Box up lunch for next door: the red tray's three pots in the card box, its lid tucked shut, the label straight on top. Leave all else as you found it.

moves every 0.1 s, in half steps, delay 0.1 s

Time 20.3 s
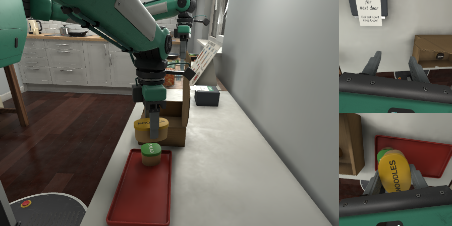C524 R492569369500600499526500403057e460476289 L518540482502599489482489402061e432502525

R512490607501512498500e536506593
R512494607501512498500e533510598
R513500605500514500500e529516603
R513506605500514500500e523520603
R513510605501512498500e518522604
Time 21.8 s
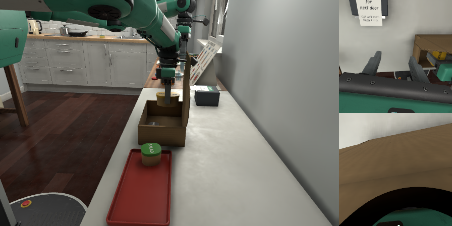C524 R501573436500600500498500400057e470487353 L518540482502599489482489402061e432502525

hold
R498532499
R497566497
R497582497
R500572497
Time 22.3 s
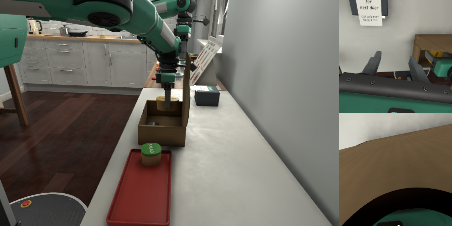C524 R501580436500600500498500400057e470492354 L518540482502599489482489402061e432502525

R497556497
R497538497
R498516499
hold
hold
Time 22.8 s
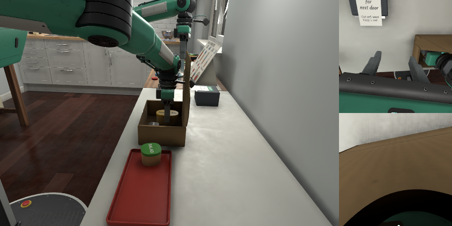C524 R502593436500600500498500400058e469500357 L518540482502599489482489402061e432502525

R498502496
R498502496500500500513
hold
hold
hold
R497490497
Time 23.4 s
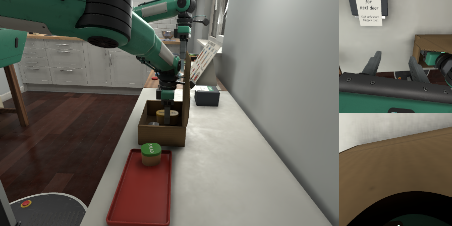C524 R502594436500600500498500400070e469501357 L518540482502599489482489402061e432502525

R498464499
R497432497e505456491
R496408489
R494402476
R490422447502496501500
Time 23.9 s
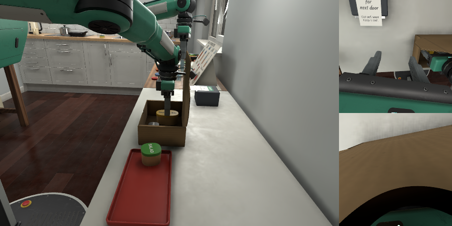C524 R501582435501600500498500400070e470492354 L518540482502599489482489402061e432502525

R484448419502490501500
R483470399499488502500
R482480394499488502510
R482490391500488500500
R481498392500488500500e490486406
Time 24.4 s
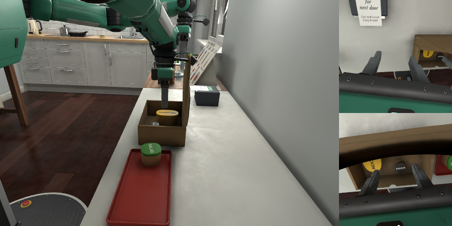C524 R498569416500600500506500400074e472481332 L518540482502599489482489402061e432502525

R481508392499488502500e485490406
R481514392499490502500e483498415
R481522395499490502500
R481524398500488500500
R482526404500490500500
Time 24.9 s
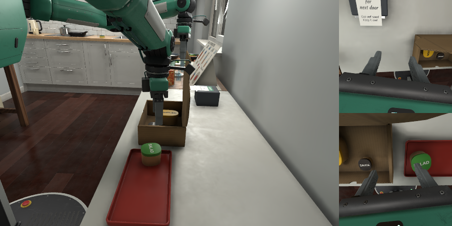C524 R494572388500600500516500401080e467478307 L518540482502599489482489402061e432502525

R484522419500492500500
R490514450
hold
hold
hold
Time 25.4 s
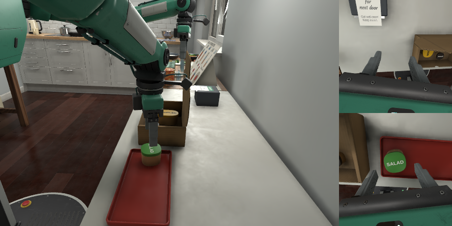C524 R491576372500600501522501402080e462481292 L518540482502599489482489402061e432502525

R500522500500498500500
R498546499e510524519
R498558499500498500500
R499552502
R499548502
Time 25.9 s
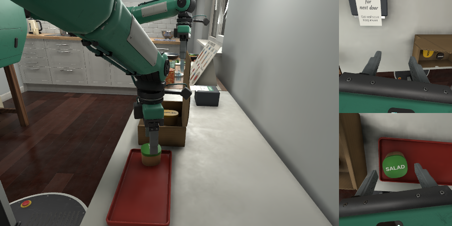C524 R491583372500600500523500403080e463484295 L518540482502599489482489402061e432502525

R498544499500500500476
R498526499
R497510500
hold
hold
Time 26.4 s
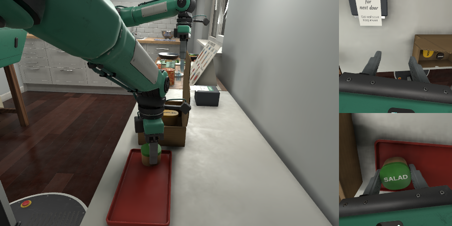C524 R491593372500600500523500403057e464489296 L518540482502599489482489402061e432502525

hold
R497468500500500500497
R497434500
R500406506
R501402514e497450500
R509410542500508500500e508454528
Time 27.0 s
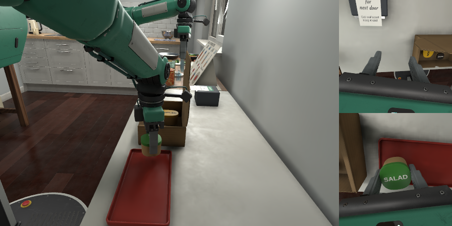C524 R491582372500600500523500403057e463484294 L518540482502599489482489402061e432502525

R519432568500514500500e521468559
R525458589500518500500
R527480596500518500500
R527504598500518500500
R527520596500518500500
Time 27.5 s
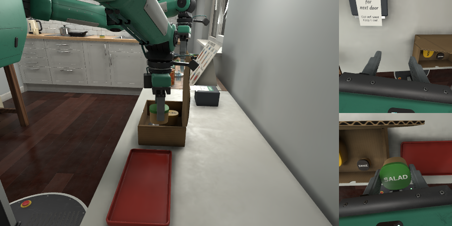C524 R496567390500600500512500401057e467477308 L518540482502599489482489402061e432502525

R523528585501518498500
R519528571501514498500
R511518540501508498500
hold
hold
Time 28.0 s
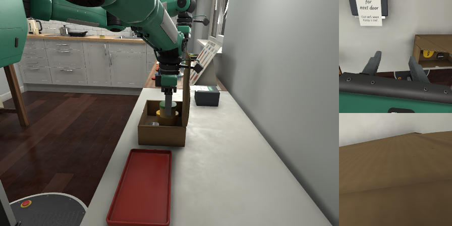C524 R502573410499600500499500400057e472483329 L518540482502599489482489402061e432502525

hold
hold
R498498499
R498510499
R500534497
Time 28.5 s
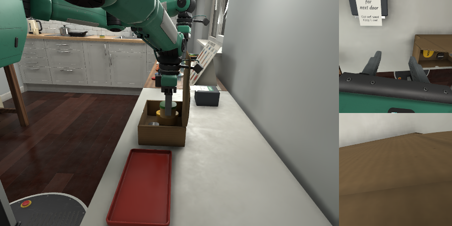C524 R502573410500600500498500400057e472483328 L518540482502599489482489402061e432502525

R498556496
R498566496e502536520
R497562497e502538523
R498548499
R498536499
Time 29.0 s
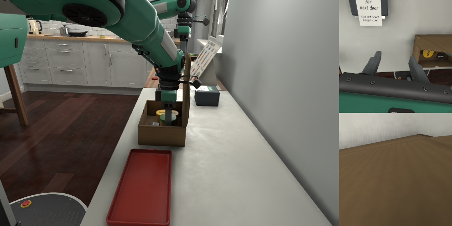C524 R502587410500600500498500400057e472491331 L518540482502599489482489402061e432502525

R500526497
R498518499
hold
hold
hold
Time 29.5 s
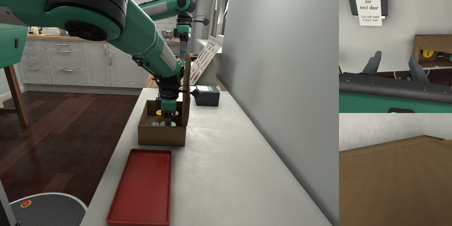C524 R502593410500600500498500400057e472495332 L518540482502599489482489402061e432502525

R498502499500500500513
hold
hold
hold
R497490497
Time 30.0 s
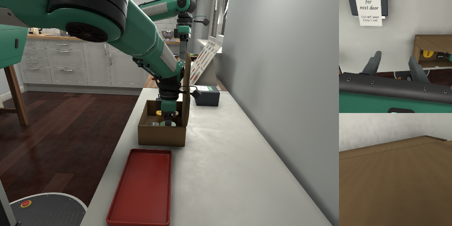C524 R503594410500600500498500400070e472495333 L518540482502599489482489402061e432502525

R497462497
R497428497
R497400495
R499390489501498498500
R498390477508486496500e493440450
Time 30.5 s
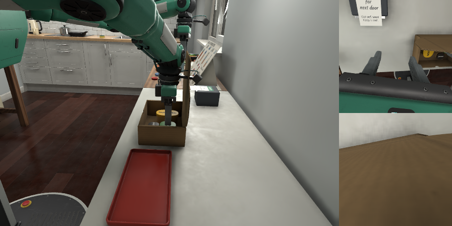C524 R502578409500600500498500400070e472488329 L518540482502599489482489402061e432502525

R500396466517474496500e486448423 L498498493498502499497
R500402456519470495500 L498498477494510498500
R501404452521468494500 L498500459488518495500
R506412453521468494500 L500500448483526496500
R512426455522468495497 L498500443481528495500
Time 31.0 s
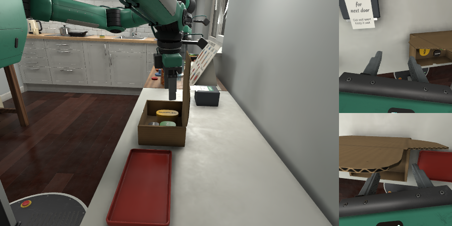C524 R503552400504599516522515404070e467475310 L518540477503598483473484405058e432503524

R527440449522468495500 L496502442480528493500
R543456442521468494497 L496502442480528493500
R556478440518472494500 L498500446481528495500
R557498448515476494497e491530474 L497500453483524496500e513508482
R539504470510484498500 L498500472490514497500
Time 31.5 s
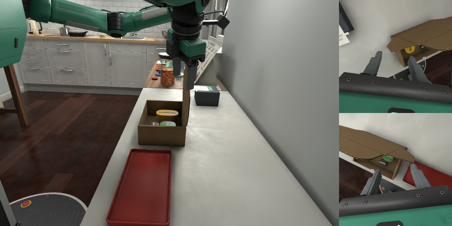C524 R513541386501594534548530417061e461477291 L518541462500594465450470419058e434508521

R513500490504494498497
hold
L496496502500500500500
hold
hold
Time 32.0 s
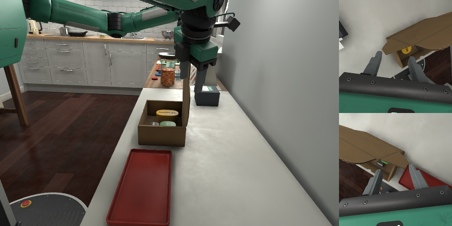C524 R517541384501593537552532421058e460480289 L518541460500593462446468422058e435508520

hold
hold
hold
R498516509 L498514493
R499534517 L500532484
R500544521 L500544482
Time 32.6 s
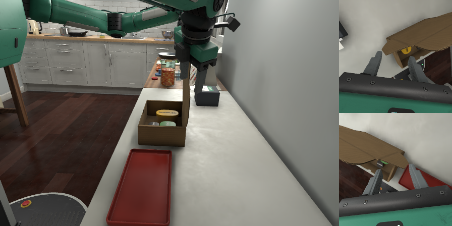C524 R517543384501593538552532421058e460480290 L518541460500593463446468422058e435509520

R500542518 L500544482
R497542519500500500500 L497542482
R496538515500502500484 L496536483500500500484
R494522508498504499500 L494522492501496498500
R493506499498510496482 L493506499501490496488
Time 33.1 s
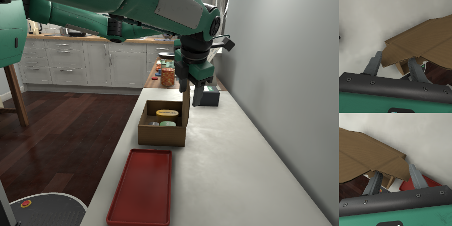C524 R517554389500593537551532420055e463486294 L518553455499593463446468422049e435514517

R488498495496516492500e497482495 L488498505504484493500
R485498493495520491493 L484498507506480492492
R481498495492524491500 L481498505508476491500
R478500495489528491490 L479500506511474491491
R477498496488530493500 L475498505512470492500
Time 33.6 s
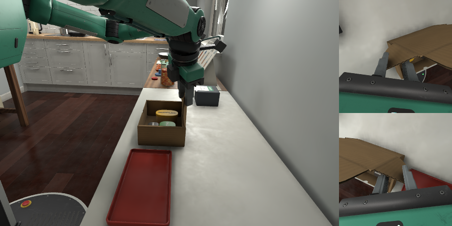C524 R514555389511594533541526413031e462482292 L515554455510594467456474414030e430516522

R476500498487532494494 L475498502514468493494
R476500503485532496500 L477500496514468496500e498492506
R478500510486532498494 L481500492515468497493
R481500516486532501500 L483498486514468499500
R486500517486532501495 L486498483514466502495
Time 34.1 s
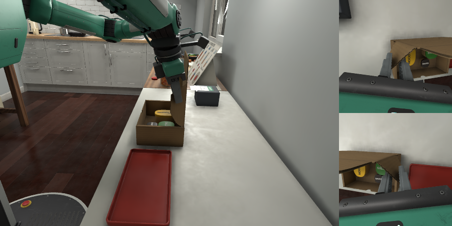C524 R509556391523596518518514403015e463475297 L509554454522596481479486403015e428515526

R489500522487530503500 L490500478513468503500
R491500524489530504497e517488561 L491500477513470503497
R492500525488524505500 L494500476512476505500
R496500520491516505500 L497500479510484506500
R498500514495508503500 L499498486507492504500
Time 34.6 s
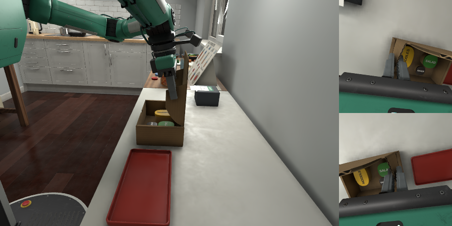C524 R506556396522597501492502400006e467471311 L507555449523597498505497400007e433514519

hold
hold
R497498500502500501494 L497498497498500499494
hold
L497498497499500502500
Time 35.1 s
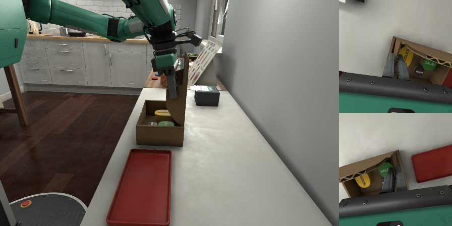C524 R506556397521598497488499401003e468471315 L507555447521598502509500400003e435514517

hold
hold
hold
R490500502501498490506 L490500497499500492506
R482504503501498480500 L481504497500500482500
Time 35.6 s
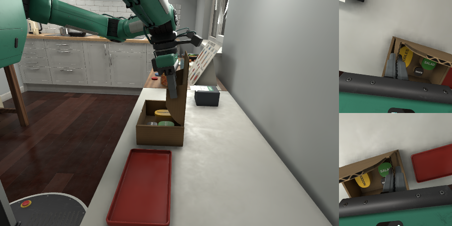C524 R506556397521598497487500401002e468471315 L507555447521598502509500400002e435514517

R472510502500498469500 L473510498500502472500
R466514503500498463500 L467514499501502464500
R466518503499498460500 L467518499501502462500
R467520501499498460500 L467520499501502459500e457524532
R470524501499498460500 L471522497501502459500
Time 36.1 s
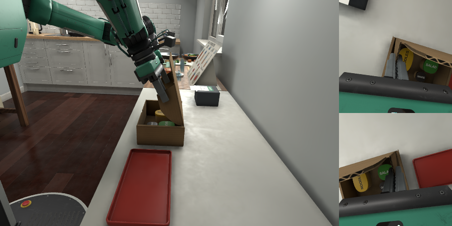C524 R500560398549587497488503401003e468469316 L500559448549587501509497400003e427519525

R470526501499498460500 L471526497501500459500
R472530502499500460500 L474528497501500459500
R475530502499500460500 L474528497501502462500
R477528502498498465500 L478526498501502464500
R482524500499498470500 L483522496502502470500
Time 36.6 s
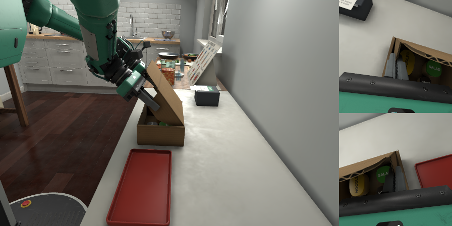C524 R494566398576564496489506401003e471476325 L494566448577564501507493401003e414528532

R489516501500498482500 L488512495501502483500
R493506502
hold
hold
R496500502500498500534
hold
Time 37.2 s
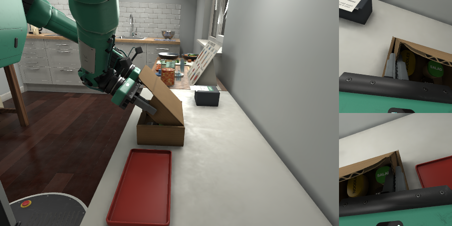C524 R492569398583555496490507401002e472481331 L492568448583556501506492401003e409533533

L500498497501500498500
hold
R484490497 L498498499
R459474499
R436454504500500503500
